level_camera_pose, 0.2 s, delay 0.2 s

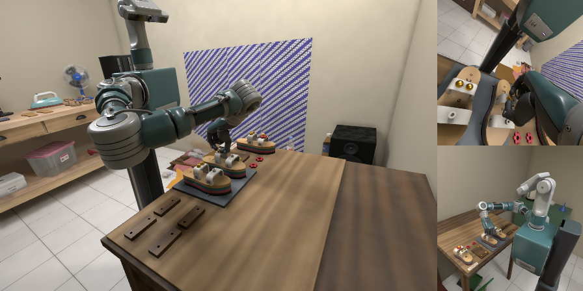R -24 297 641, -2 100 4, -65 -5 76, 6, tips 17 31 107, 18 59 108, 6 43 67, -10 41 61, -21 40 54. Base. Camera 390, -3 39 92, 100 9 0
R494574410498600504435495576006t500500500i500500500m500500500r500500500l500500500 B500500500

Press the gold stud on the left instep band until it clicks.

R494572410500600502435498576000t500507500i500497500m500500507r500499506l500499505
